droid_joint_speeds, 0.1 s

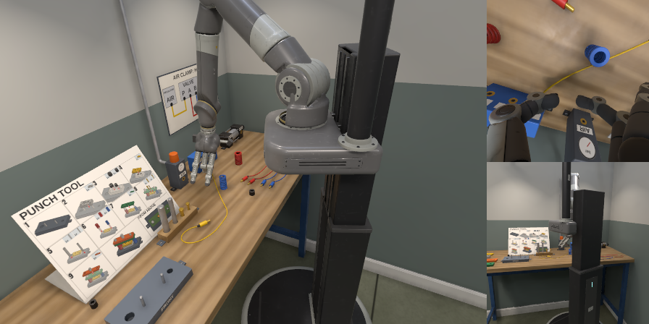R joints 36 45 2 126 -8 2 -112, 421 -241 75, 11 -5 -99, 10 99 -4, 27, tips 0 -27 158, 30 124 157, 0 24 160, -30 124 158. Torso joints 960. Base. Camera 142 784 693, 11 -86 -50, -99 -9 -6

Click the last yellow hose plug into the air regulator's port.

[-0.37, -0.06, 0.07, 0.46, 0.09, -0.56, 0.19, 0.83, 0.000, 0.000, 0.000, 0.000, 0.000, 0.000, 0.000, 0.000, 0.000, 0.000, 0.000, 0.000, 0.000, 0.000, 0.000, 0.00]
